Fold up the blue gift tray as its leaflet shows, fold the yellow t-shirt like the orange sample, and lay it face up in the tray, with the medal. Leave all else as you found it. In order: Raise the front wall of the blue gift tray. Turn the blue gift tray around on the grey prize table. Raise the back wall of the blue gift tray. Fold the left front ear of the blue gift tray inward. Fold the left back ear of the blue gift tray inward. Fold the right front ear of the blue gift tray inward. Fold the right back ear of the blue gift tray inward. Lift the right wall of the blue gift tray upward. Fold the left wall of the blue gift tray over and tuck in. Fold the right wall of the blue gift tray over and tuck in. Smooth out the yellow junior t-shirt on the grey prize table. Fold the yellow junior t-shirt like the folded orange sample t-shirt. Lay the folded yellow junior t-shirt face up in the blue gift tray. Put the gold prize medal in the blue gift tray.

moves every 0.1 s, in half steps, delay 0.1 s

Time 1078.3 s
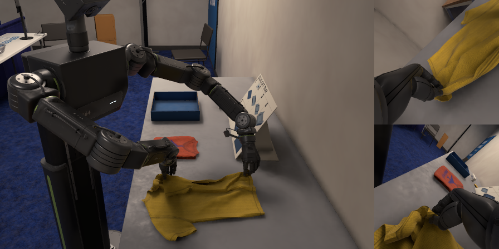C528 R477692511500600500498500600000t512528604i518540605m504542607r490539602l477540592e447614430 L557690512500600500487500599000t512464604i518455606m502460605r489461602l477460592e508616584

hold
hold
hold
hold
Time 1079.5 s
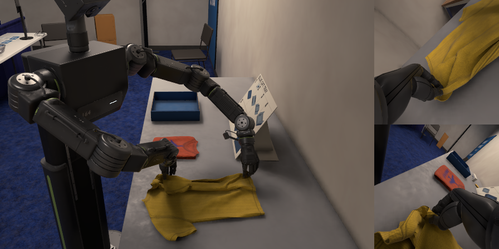C528 R477694513500600500498500600000t512528604i518540605m504542607r490539602l477540592e446618432 L557693515500600500487501599000t512464604i518455606m502460605r489461602l477460592e508617584

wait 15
R497482487 L498480490
R496468476 L497462479e511480496
R497456466 L497448472
R497456466 L497444469
R498454465 L497444469
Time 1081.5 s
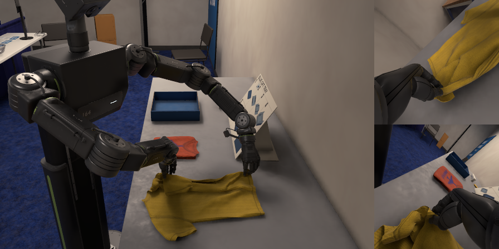C528 R477690510500600500498500600000t512528604i518540605m504542607r490539602l477540592e445615428 L557689512501600500488501599000t512464604i518455606m502460605r489461602l477460592e509615584

R497454466 L499446470
R498454465 L499446470
R498454465 L499446470
R495454465 L497446469
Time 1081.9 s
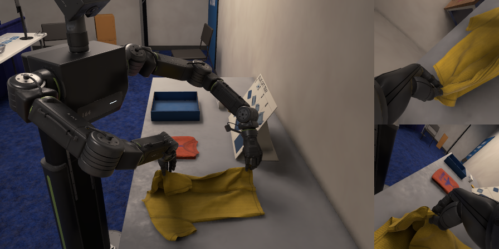C528 R477682504501600500498500600000t512528604i518540605m504542607r490539602l477540592e443610422 L557679507500600500487500599000t512464604i518455606m502460605r489461602l477460592e510611583

R495454465e486468470 L497446469
R498454465e486470473 L497446469
R497456466e485474474 L497444469
R497456466e483472473 L497446469
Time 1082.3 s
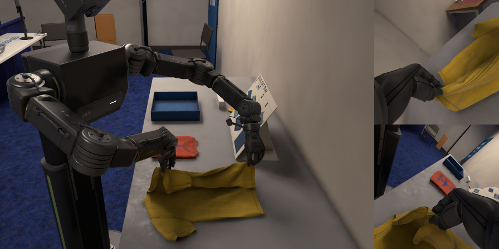C528 R477674497501600500498500600000t512528604i518540605m504542607r490539602l477540592e441604416 L557670501500600500488500599000t512464604i518455606m502460605r489461602l477460592e512609582

R497454466 L497448469
R497454466 L497448466
R497454466 L498448467
R497454466 L497448466
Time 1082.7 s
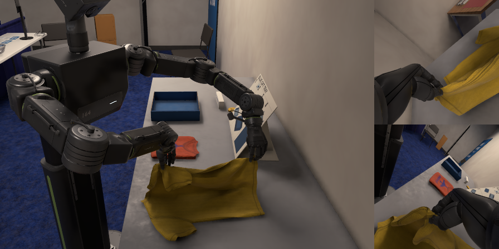C528 R477666492501600500498500600000t512528604i518540605m504542607r490539602l477540592e438600412 L557661496500600500488500599000t512464604i518455606m502460605r489461602l477460592e514606579

R497456466 L497446466
R498462475 L497448466
R496474486 L499452470
R496496507 L498476490
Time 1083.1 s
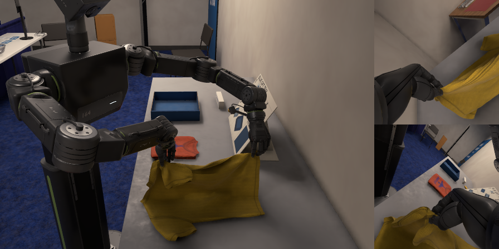C528 R477659486501600500498500600000t512528604i518540605m504542607r490539602l477540592e434596408 L557653490500600500487500599000t512464604i518455606m502460605r489461602l477460592e516604576

R495514527 L497500516
R497528541 L496522536
R496532546e528514529 L496530546
R496534546e528516531 L496534549e489502529
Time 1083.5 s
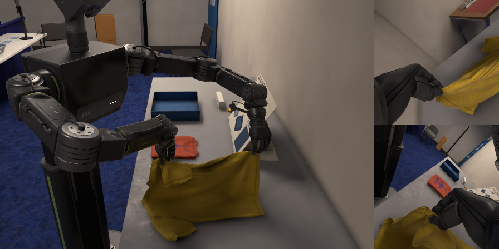C528 R477660490500600500498500600000t512528604i518540605m504542607r490539602l477540592e437597411 L557652492500600500487500599000t512464604i518455606m502460605r489461602l477460592e515604578

R497532544500500500500e528516531 L496534549e487498531
R497534544e526520532 L497534547
R497532541 L495534543
R497522529 L496522530
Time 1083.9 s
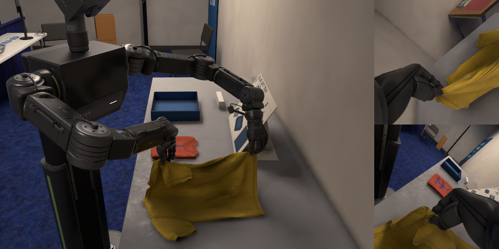C528 R477666497500600500498500600000t512528604i518540605m504542607r490539602l477540592e441599415 L557657499501600499488501599000t512464604i518455606m502460605r489461602l477460592e513604583

R496510515 L496510517
L496502505
hold
hold
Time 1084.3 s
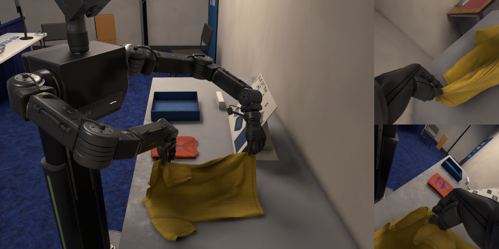C528 R477669501500600500498500600000t512528604i518540605m504542607r490539602l477540592e443601418 L557661504500600499487501599000t512464604i518455606m502460605r489461602l477460592e512604585

hold
hold
hold
hold
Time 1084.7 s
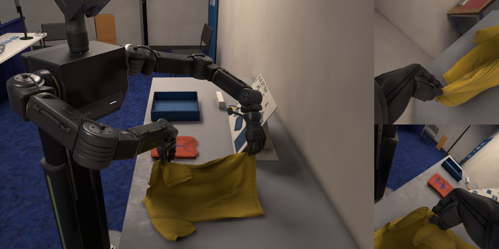C528 R477669501500600500498500600000t512528604i518540605m504542607r490539602l477540592e443601418 L557661503500600500487500599000t512464604i518455606m502460605r489461602l477460592e512604585

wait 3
R497510510 L497512510
R497522519 L496528523
R497530526 L496540533502498501500
R497532529 L498542537
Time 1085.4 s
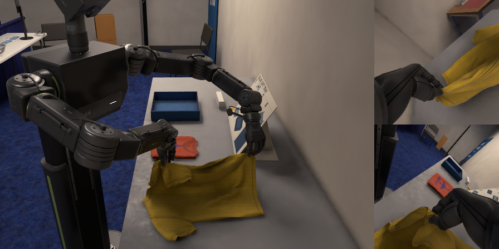C528 R477671503500600500498500600000t512528604i518540605m504542607r490539602l477540592e444603420 L557664505500600500487501599000t512464604i518455606m502460605r489461602l477460592e511605587

R495532527 L496542536
R495534527 L496542536
R495534527 L496542533
R495534527 L496542533
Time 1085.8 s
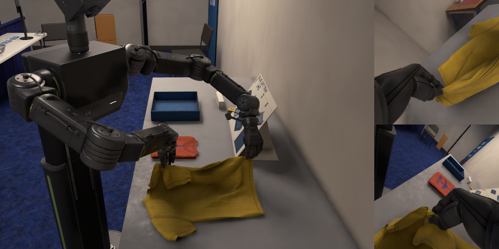C528 R477676507500600500498500600000t512528604i518540605m504542607r490539602l477540592e445606423 L557670511500600500487500599000t512464604i518455606m502460605r489461602l477460592e509606589

R495534527e513516529 L497544534
R498532527e510520529 L496544533
R497532529e508522528 L496544533
R497534526e501536527 L496544533
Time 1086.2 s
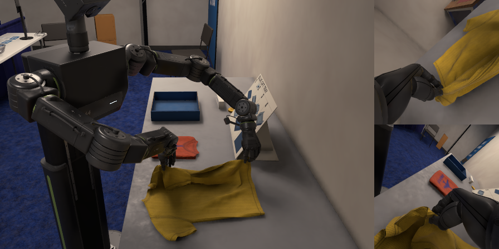C528 R476682512500600500498500600000t512528604i518540605m504542607r490539602l477540592e447610428 L557678517500600500487500599000t512464604i518455606m502460605r489461602l477460592e508608590

R497534526e495546525 L496544533
R497534526e488556524 L496544533
R495534527e484558526 L494544532
R497532526e484554526 L496542530
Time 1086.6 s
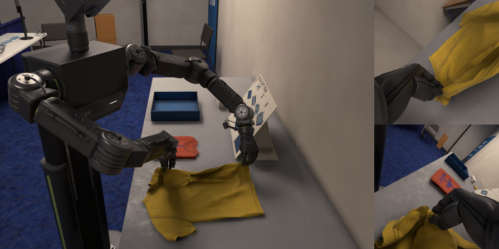C528 R476689517499600500498500600000t512528604i518540605m504542607r490539602l477540592e446620434 L557687523500600500487500599000t512464604i518455606m502460605r489461602l477460592e506611591

R496522517e487538518 L498528522
hold
hold
hold
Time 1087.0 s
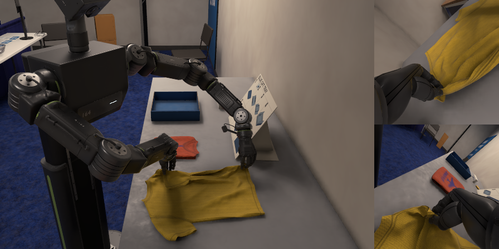C528 R476693520500600500498500600000t512528604i518540605m504542607r490539602l477540592e445624436 L557692527500600500487500599000t512464604i518455606m502460605r489461602l477460592e505613591

hold
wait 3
R498500499t505538480i496480489m501486492r500501500l500501500 L497498497t506465478i497524488l500499500
Rt503524490i498493496m500498496r499508501l497509501e492512501 L497500497500502500500t503480489i499510495m501500498r499492501l497493501
R498502499t501499499i500514501m499515499r498523502l497519502 Lt501509500i499490500m501483501r499479501l497480501
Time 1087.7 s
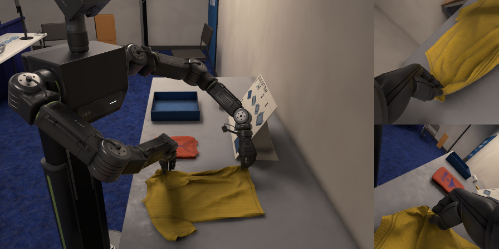C528 R476693520500600500498500600001t512529604i518541605m503543607r489541602l476542592e444625436 L557692527500600500487500599000t513464604i519455606m502459605r489460603l476458592e505613591

Rt500482500i500527501m500525500r500524501l499524500e486520501 L498500499t500525501i499480500m501475502r500474500l500475500
Rt501478500i500522499m501521499r500521499l502521498 L497500500t500529500i499481499m501477500r501483499
R497502500i500516499m501513499r501510498l503512498e486522501 L497500500t500520500i499484499m501486499r502492499l502489499
R497502500t500494500i500505499m500504499l502506499e487520503 L497502500t500507499i500493499m501495499r501495499l501494499
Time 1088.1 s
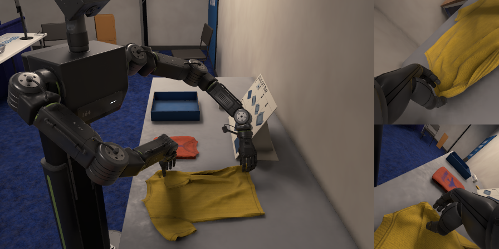C528 R476693520500600500498500600039t513514604i517565605m503566606r489566603l476566592e443627436 L557693527500600500488500599038t513486605i518437606m503435606r489437603l476435593e506613591

Re487520503 Li500498500
R498494496 L497494497r500497500
R497486495 L497486495
R498470490 L496472492
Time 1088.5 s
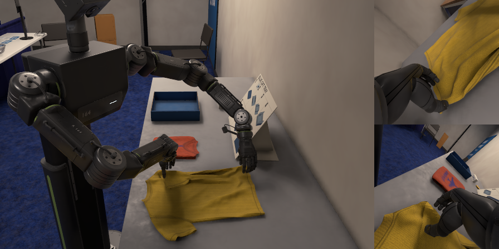C528 R476693520500600500498500600045t513511604i518568605m503568605r489568602l477570592e441630436 L557693527500600500487500599045t513489604i518432606m503432605r490432602l476430592e506614591

R498458490 L496462489
R498466490 L498468490
hold
hold
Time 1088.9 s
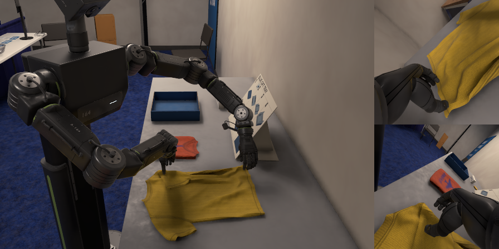C528 R476688518500600500498500600045t513511604i518568605m503568605r489568602l477570592e441628433 L557688525500600500488500599045t513489604i518433606m504432605r490432602l476430592e506611592

R497498500
hold
R498494496 L498494496
R501478470 L498478477
R505458441 L499460457500500497500
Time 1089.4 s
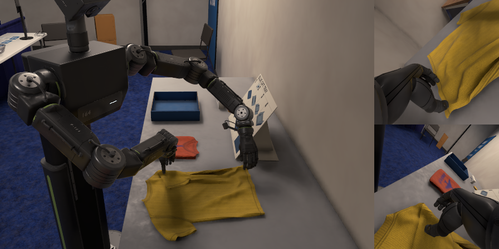C528 R476687518500600500498500600045t513511604i518568605m503568605r489568602l477570592e441627433 L557687525500600500488500599045t513489604i518433606m504432605r490432602l476430592e506611592

R508446418500500497500 L502448442
R507446410 L502446434
R510462404 L502458429
R511480400 L501474423
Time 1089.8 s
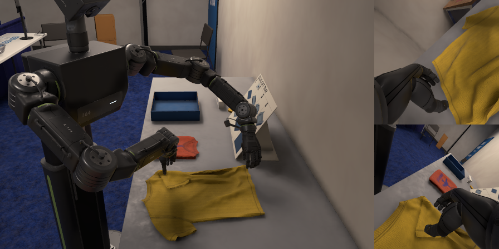C528 R478679504501600500498500600045t513511604i518568605m503568605r489568602l477570592e438622423 L558679515501600500488500599045t513489604i518433606m504432605r490432602l476430592e508610589

R512494395 L501488420e525510442
R513498394 L501496418e524510437
R513500391 L502498416
R513500391 L501498415
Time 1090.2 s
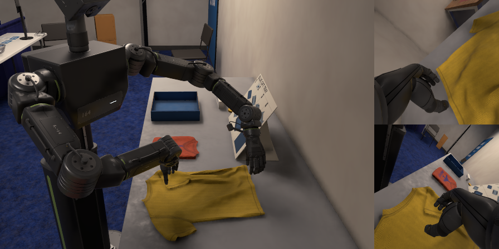C528 R481677486501600500498500600045t513511604i518568605m503568605r489568602l477570592e431619414 L558677501500600500488500599045t513489604i518433606m504432605r490432602l476430592e512611580

R511500392 L501498415
R513500394 L501496415
R513498394e476486475 L502498416
R513500394e481486479 L501500418
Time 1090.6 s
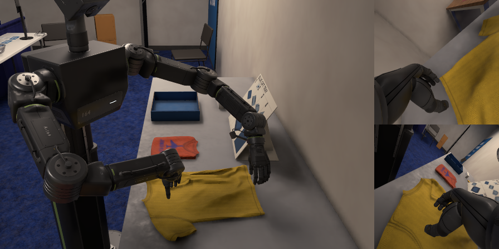C528 R483677467501600500498500600045t513511604i518568605m503568605r489568602l477570592e425618408 L559677486500600500488500599045t513489604i518433606m504432605r490432602l476430592e515614568

R512508395e484490484 L501510420
R511520400 L501522423
R510534404 L500534428
R510542412 L501540433
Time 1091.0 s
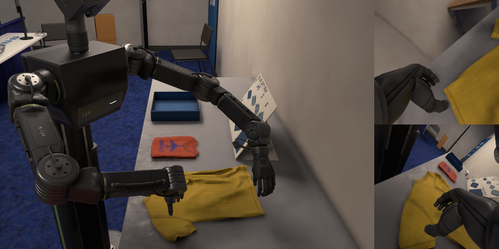C528 R486680449501600501498499600045t513511604i518568605m503568605r489568602l477570592e421616405 L560680472500600500488500599045t513489604i518433606m504432605r490432602l476430592e516616555

R507532441 L500530456
R503518471
hold
L496498502
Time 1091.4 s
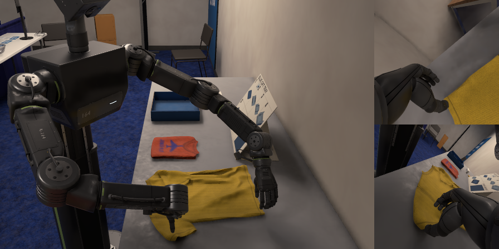C528 R488685439501600501498499600045t513511604i518568605m503568605r489568602l477570592e421618406 L561685465500600500488500599045t513489604i518433606m504432605r490432602l476430592e514619543

hold
hold
hold
R497516500 L499514502
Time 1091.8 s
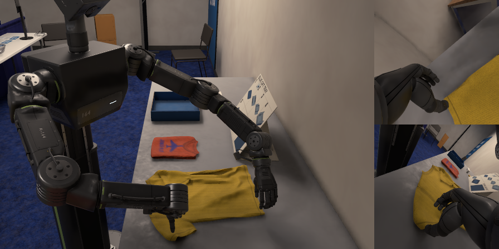C528 R488685440501600500498500600045t513511604i518568605m503568605r489568602l477570592e421618406 L561685465501600500488500599045t513489604i518433606m504432605r490432602l476430592e514619543

R496532502 L497530503
R496544502500500503500 L497544503
R496546502 L497546503
R496546502 L497546503500498500500
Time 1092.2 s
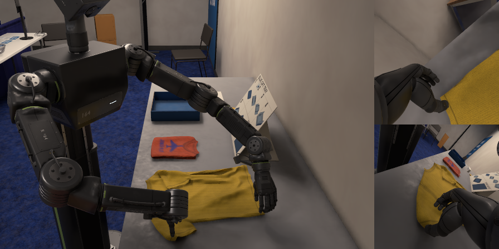C528 R488690440500600500498500600045t513511604i518568605m503568605r489568602l477570592e422621407 L561690465500600500488500599045t513489604i518433606m504432605r490432602l476430592e513621541

R496544502 L497544503
R496530502 L494530501
L496514502500500500500
hold
